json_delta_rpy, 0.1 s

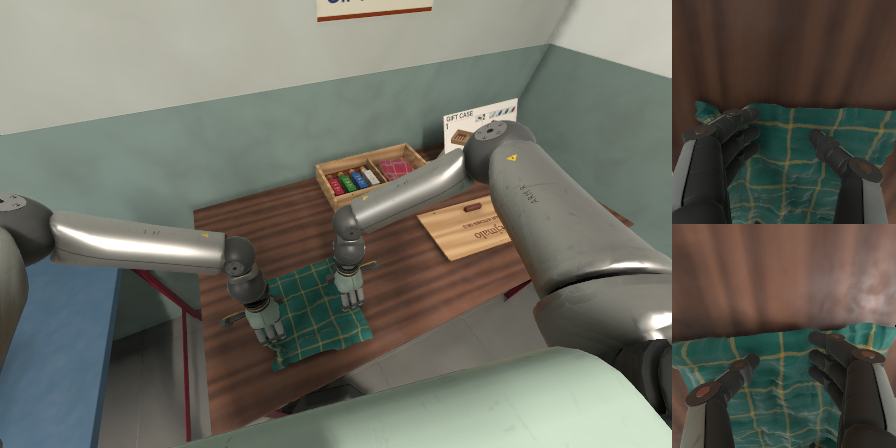R 431 -109 833, -2 1 -100, -98 -18 2, 56, tips 0 -38 145, 23 36 146, 0 36 147, -23 36 146. L 386 115 832, -3 -1 -100, 98 19 -3, 56, tips 0 38 145, 23 -36 146, 0 -36 147, -23 -36 147. Base. Head -12 50. Camera 131 -16 1534, 63 -13 -77, -21 -98 0

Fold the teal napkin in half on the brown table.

{"right": {"position": {"x": 0.1, "y": 0.1, "z": -4.0}}, "left": {"position": {"x": 0.1, "y": 0.1, "z": -4.1}}}
